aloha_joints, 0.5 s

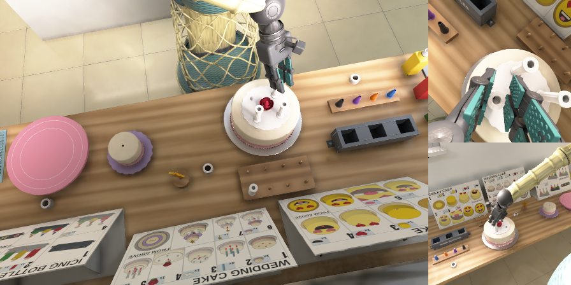R joints 133 24 56 121 -88 -49 69, 661 47 192, 41 17 -90, 41 -91 1, 23. Torso joints 545. Base. Camera 1046 -216 915, -33 3 -94, 25 97 -6
[2.323, 0.421, 0.977, 2.112, -1.538, -0.859, 1.202, 0.20, 0.545, 0.000, 0.000, 0.000]

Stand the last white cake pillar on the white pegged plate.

[2.325, 0.428, 0.983, 2.109, -1.529, -0.866, 1.191, 0.34, 0.544, 0.000, 0.000, 0.000]
